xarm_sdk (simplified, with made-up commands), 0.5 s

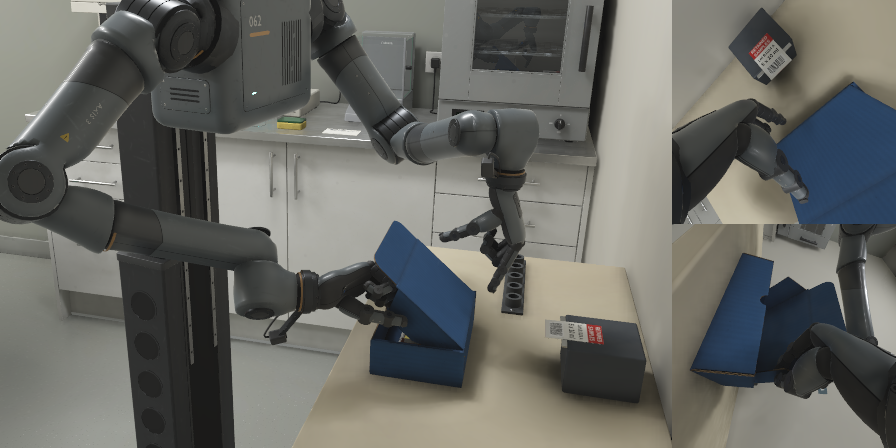R 420 -132 102, 94 4 -34, 7 94 33, 0, tips 16 37 123, 24 50 123, 6 45 63, -14 43 56. L 480 30 145, -64 -7 -77, -76 -11 64, 67, tips 17 10 122, 29 -103 125, 6 -43 75, -13 -40 67. Base. Camera 757 -1067 613, -41 85 -35, 90 44 1
right.set_servo_cartesian([419.5, -132.3, 102.4, 136.0, 62.0, 135.2])
right.set_gripper_position(0)
right.move_thumb(16.0, 37.5, 122.8)
right.move_index(23.7, 49.7, 123.0)
right.move_middle(5.6, 45.0, 63.1)
right.move_ring(-13.6, 42.8, 56.2)
left.set_servo_cartesian([479.5, 29.9, 145.3, 140.2, 1.0, -82.4])
left.set_gripper_position(595)
left.move_thumb(16.7, 10.5, 122.3)
left.move_index(28.7, -102.9, 124.6)
left.move_middle(5.6, -43.5, 75.0)
left.move_ring(-13.1, -40.3, 66.7)
base.move(0.0, 0.0, 0.0)

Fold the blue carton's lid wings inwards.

right.set_servo_cartesian([419.9, -132.3, 99.4, 137.2, 61.7, 136.3])
right.move_thumb(22.0, 45.5, 120.8)
right.move_index(22.8, 42.1, 119.4)
right.move_middle(5.6, 45.1, 63.0)
right.move_ring(-13.5, 43.0, 56.5)
left.set_servo_cartesian([483.6, -11.3, 133.7, 133.0, 4.5, -73.4])
left.move_thumb(16.5, 10.7, 123.2)
left.move_index(28.2, -102.6, 125.0)
left.move_middle(5.6, -43.5, 75.1)
left.move_ring(-13.1, -40.4, 66.7)
